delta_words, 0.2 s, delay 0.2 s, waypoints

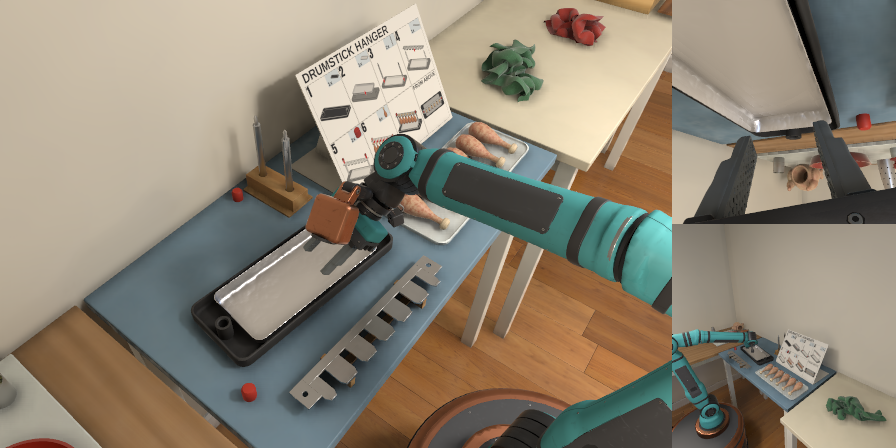R -30 735 611, -65 70 -30, 56 17 -81, 46. Camera 838, 0 73 69, 100 0 0

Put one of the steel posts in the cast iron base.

R left 3 up 28 away 46 tipnear 2 cw 21 tipright 1
